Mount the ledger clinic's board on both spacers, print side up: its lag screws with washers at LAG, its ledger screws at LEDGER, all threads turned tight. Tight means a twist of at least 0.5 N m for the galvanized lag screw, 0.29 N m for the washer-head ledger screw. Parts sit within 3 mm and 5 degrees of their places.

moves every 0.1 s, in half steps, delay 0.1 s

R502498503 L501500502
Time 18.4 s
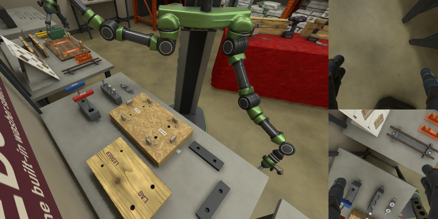C547 R334584493484599497520507598126t500425646i512574647m488574647e409588505 L662747343504599489405500468126t500575645i512426647m488426647e641669430

R502496503 L501498502
R502490503e499492498 L501492502e500492500
R503482500e499486498 L501484502e500484500
R503472500e499476498 L501474502e502472499
R503464500e499466498 L501464502e502462499
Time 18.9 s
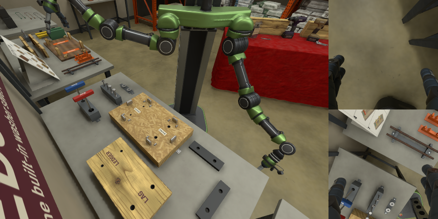C547 R334583493484599497520507598126t500425646i512574647m488574647e409587505 L662745343504599489405500468126t500575645i512426647m488426647e641668430

R502454503e499456498 L501454502e502452499
R502444503e500446500 L501444502e500446500
R502436503e502436499 L501436502e500442500
R502426503e502428499 L501428502e498442501
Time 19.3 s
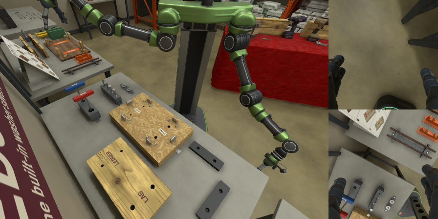C547 R334576493484599497520507598126t500425646i512574647m488574647e409581505 L662738343504599489405500468126t500575645i512426647m488426647e641662430

R502424503e502424499 L501428502e498442501
R502430503e502430499 L501432502e498440501
R502436503e502438499 L501438502e500440500
R501438502e499442498 L501440502e500440500
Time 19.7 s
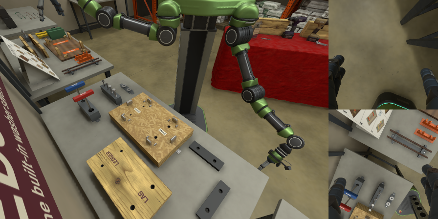C547 R334565493484599497520507598126t500425646i512574647m488574647e410570505 L662728343504599489405500468126t500575645i512426647m488426647e641653431

R501438502e499442498 L501440502e502440499
R503436500e499440498 L501438502e500440500
R504440502e499442498 L501440502e500438497
R504438502e499442498 L501438502e500438497
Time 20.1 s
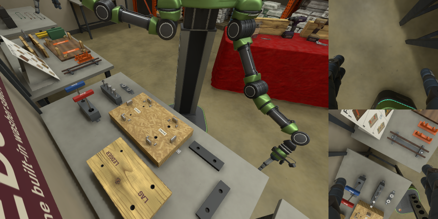C547 R333556493484599497520507598126t500425646i512574647m488574647e410561505 L662718343504599489405500468126t500575645i512426647m488426647e641644431

R502438503e500440500 L501438502e500438497
R502438503e500440500 L501438502e500438497
R502438503e500442500 L501440502e500438497
R502438503e500440500 L501440502e502438499
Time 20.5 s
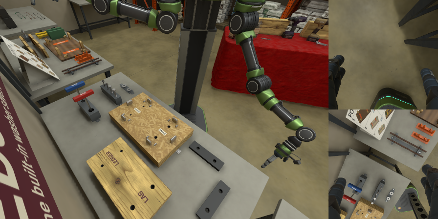C547 R333547493484599497520507598126t500425646i512574647m488574647e410552505 L662709343504599489405500468126t500575645i512426647m488426647e641635431

R502438503e499442498 L501440502e500438497
R504436502e499438498 L501438502e500438500
R504438502e499440498 L501440502e500438497
R504436502e500438497 L501438502e500440500
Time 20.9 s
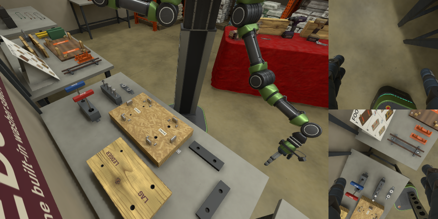C547 R334537493484599497520507598126t500425646i512574647m488574647e410542505 L662700343504599489405500468126t500575645i512426647m488426647e641626431

R502438503e499440498 L501440502e500440497
R502440503e499442498 L501440502e500438497
R502440503e499442498 L501440502e500438497
R502438503e499442498 L501438502e500438497
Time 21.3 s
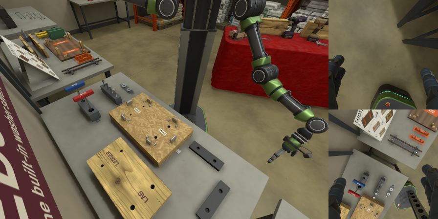C547 R334528493484599497520507598126t500425646i512574647m488574647e410533505 L662691343504599489405500468126t500575645i512426647m488426647e641617431

R502436503e499440498 L501438502e502438499
R502434503e502436499 L501436502e500438500
R504436502e499438498 L501438502e502438499
R504438502e499442498 L501440502e500438497
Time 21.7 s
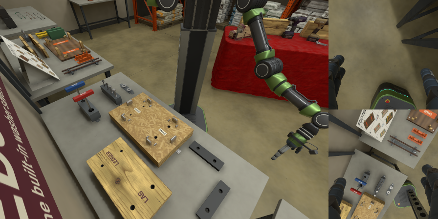C547 R333519493484599497520507598126t500425646i512574647m488574647e410524505 L662681343504599489405500468126t500575645i512426647m488426647e641607431

R504440502e499442498 L501440502e500438497
R502438503e499440498 L503438500e502438499
R502438503e499440498 L503440500e502440499
R502440503e500442500 L502442503e502442499
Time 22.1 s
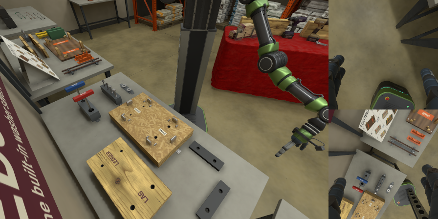C547 R333510493484599497520507598126t500425646i512574647m488574647e410515505 L662672343504599489405500468126t500575645i512426647m488426647e641598431

R502440503e499442498 L502442503e500442500
R504440502e499444498 L502442503e500440500
R504446502e499450498 L501446502e502436496
R504452502e497458500 L501454502e502436493
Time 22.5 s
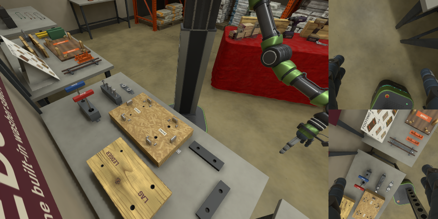C547 R333501493484599497520507598126t500425646i512574647m488574647e410506505 L662663343504599489405500468126t500575645i512426647m488426647e641589431

R502464503e497468500 L501464502e501448494
R502472503 L501476502e502464496
L501486502e500482497
Le500492500
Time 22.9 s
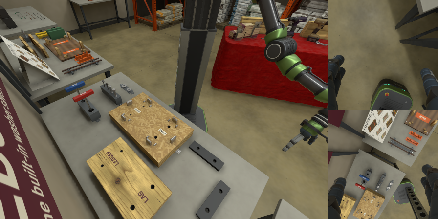C547 R333496493484599497520507598126t500425646i512574647m488574647e409500505 L662658343504599489405500468126t500575645i512426647m488426647e641581430

hold
hold
hold
R500508490500496500500 L499496506496502501500
R497520472500492503500 L494492509492502499500
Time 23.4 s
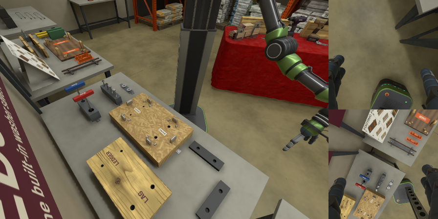C547 R333495493484599497520507598126t500425646i512574647m488574647e409499505 L662658343504599489405500468126t500575645i512426647m488426647e641580430

R494544442500486503500 L484484519485506496500
R492562416501480504500 L474472529478508494500
R494578398501476504500 L461458544472512493500
R497584388501474504500 L451444559471514494500
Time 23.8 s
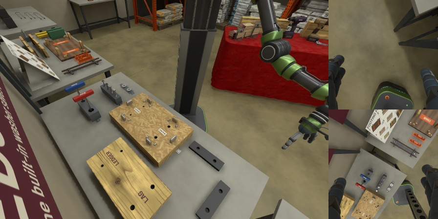C547 R332500486483598496514507599126t500425646i512574647m488574647e408504501 L660656345505598482405500470126t500575645i512426647m488426647e638587437

R501586384499472506500 L439432572472520496500
R509586384499472506500 L430422584473522497500
R516584384499472506500 L425416590476526498500
R521584384499472506500 L422412593479528498500
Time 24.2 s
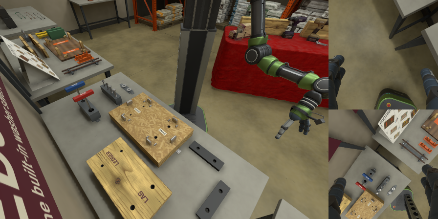C547 R331514468481598494500506600126t500425646i512574647m488574647e407517491 L651647353506594467402499479126t500575645i512426647m488426647e629599454

R527584385499474506500 L420410594480530497500
R533586386499474506500 L424414592483530498500
R538584387499474506500 L436428578488528497500
R545584389499472506500 L450444560492522499500
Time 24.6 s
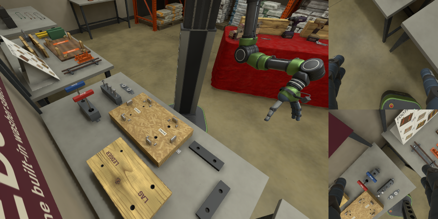C547 R335527450479597491485506599126t500425646i512574647m488574647e409529482 L639633367502590456400499493126t500575645i512426647m488426647e622605469

R551582390499472506500 L470464537
R556582391498472504500
R561582395498472504500
R565582397498472504500 L501498504500502500500
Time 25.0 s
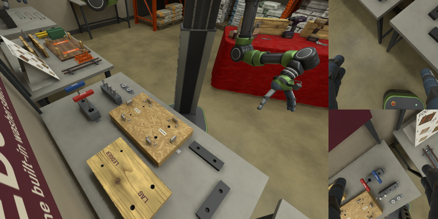C547 R341540432478597487471506596126t500425646i512574647m488574647e414541472 L633626374499588453400500503126t500575645i512426647m488426647e619607475

R570580400499474506500
R576580404499474506500
R581578408498474504500
R586578411498472504500
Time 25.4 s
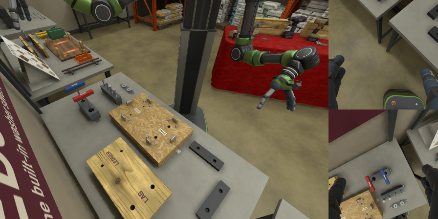C547 R351553416477596484458505590126t500425646i512574647m488574647e421553465 L632626375498588453400500504126t500575645i512426647m488426647e619607475

R590576413498472504500
R595576417498472504500
R599574422498472504500
R604574425496472505500
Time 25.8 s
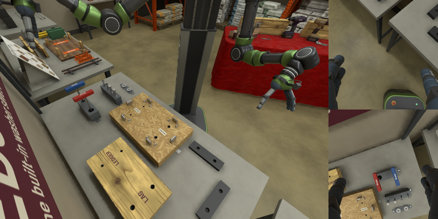C547 R364565402478595480445505583126t500425646i512574647m488574647e429564459 L632626375498588453400500504126t500575645i512426647m488426647e619607475

R608572430496472505500
R611570435496472505500
R615568440495472504500
R618568445495472504500
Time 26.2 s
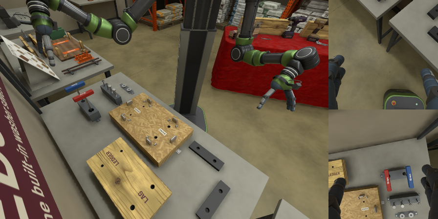C547 R380577391478594475433504574126t500425646i512574647m488574647e440574455 L632626375498588453400500504126t500575645i512426647m488426647e619607475

R623566451497472502500
R627564456498470504500
R630562461498470504500
R632560467496470505500
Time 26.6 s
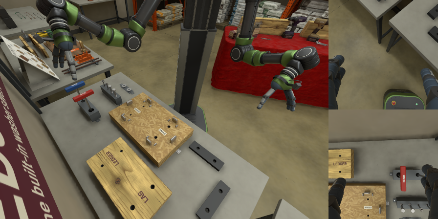C547 R398587382480593470423504563126t500425646i512574647m488574647e452584454 L632626375498588453400500504126t500575645i512426647m488426647e619607475

R634558473495470504500
R636556479495470504500
R636554486495470504500
R638554492495470504500
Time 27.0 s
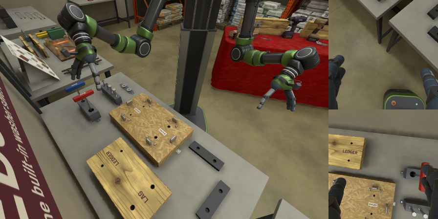C547 R418597377483592466413502550126t500425646i512574647m488574647e464592456 L633626375498588453400500504126t500575645i512426647m488426647e619607475

R639550499495470504500
R641548505494470502500
R641544512494470502500
R642542519494470502500
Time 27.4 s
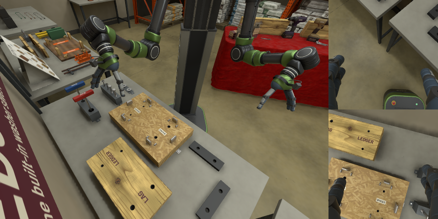C547 R439605375486591461407501536126t500425646i512574647m488574647e476599462 L633626375498588453400500504126t500575645i512426647m488426647e619607475

R640540528494468502500
R641538535494468502500
R638534542494468502500
R633530545494468502500
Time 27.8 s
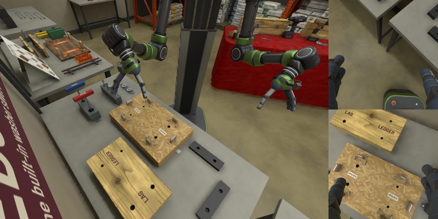C547 R461611378492590456402501520126t500425646i512574647m488574647e487604470 L633626375498588453400500504126t500575645i512426647m488426647e619607475

R611522542496472501500
R586516536497478500500
R552508523
hold
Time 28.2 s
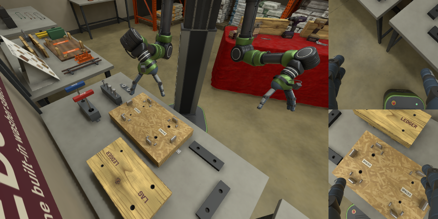C547 R479615384497588453400500505126t500425646i512574647m488574647e495607480 L633626375498588453400500504126t500575645i512426647m488426647e619607475

R509500506500498500500
hold
hold
hold
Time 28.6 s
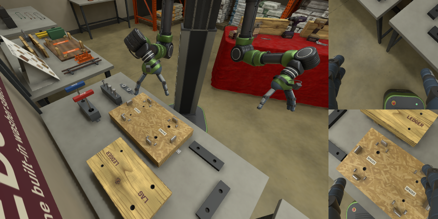C547 R483616386499588453400500503126t500425646i512574647m488574647e496608482 L633626375498588453400500504126t500575645i512426647m488426647e619607475

hold
hold
L500498503
R500498503 L501498504
hold
hold
L500498503
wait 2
R500500503 B501501497
B503502489
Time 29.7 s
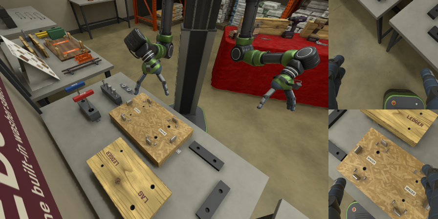C547 R483616386499588453400500503126t500425646i512574647m488574647e496608482 L633626375498588453400500504126t500575645i512426647m488426647e619607475

B507505478
B511508465
B515510454
B518512443
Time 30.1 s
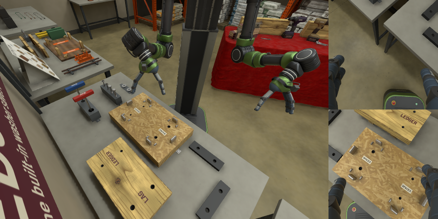C547 R477616388496588453400500508126t500425646i512574647m488574647e497608483 L626626369496588453400500509126t500575645i512426647m488426647e619607469

B520513435
R500498503 B522515428
B524515424
B526516420
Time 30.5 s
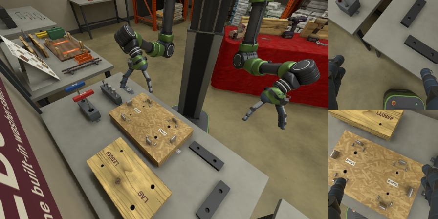C547 R461616396488588455404500526126t500425646i512574647m488574647e497608486 L604626349487588455404500527126t500575645i512426647m488426647e615607450

B526516419
B526516420
B524516423
B523515427
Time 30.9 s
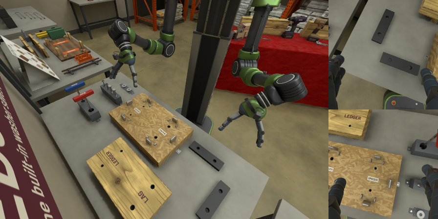C547 R443616410477588459412500548126t500425646i512574647m488574647e499608490 L571626332477588459413500549126t500575645i512426647m488426647e604607427

B521514433
B518512442
B515510451
B512508462
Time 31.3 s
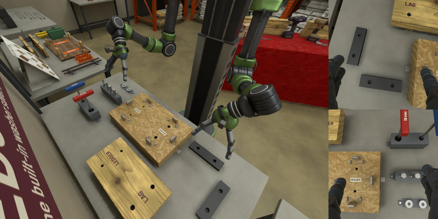C547 R430616425470588464423500564126t500425646i512574647m488574647e501608492 L541626323469588464424500565126t500575645i512426647m488426647e592607410

B508506474
B504503487
hold
hold
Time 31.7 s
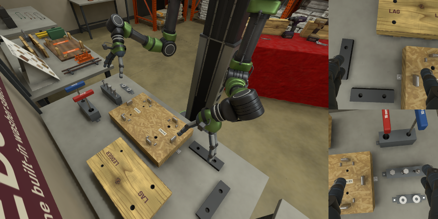C547 R426616432467588467429500570126t500425646i512574647m488574647e502608493 L528626322467588467430500571126t500575645i512426647m488426647e586607404

hold
hold
hold
E503501
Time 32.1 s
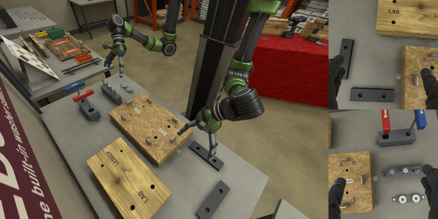C547 R426616433467588467429500570126t500425646i512574647m488574647e502608493 L528626322467588467430500571126t500575645i512426647m488426647e586607404

E521507
E552517
E585529
E608536
